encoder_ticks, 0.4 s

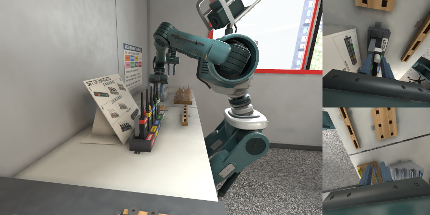R joints 113 88 -92 118 -79 107 -57, 331 -404 252, 0 0 -100, 100 -2 0, 26. L joints 112 -19 -116 74 118 -83 167, 385 -102 146, 2 29 -96, -100 9 0, 26. Torso joints 340. Base. Camera 219 933 346, 13 -96 -26, -99 -14 2
3328,3050,1000,3393,1148,3270,1398,26,3321,1832,728,2888,3387,1102,3951,26,340,0,0,2048

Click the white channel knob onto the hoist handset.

3327,3050,999,3395,1146,3268,1398,26,3378,1877,805,2966,3407,1087,3851,26,342,0,0,2048
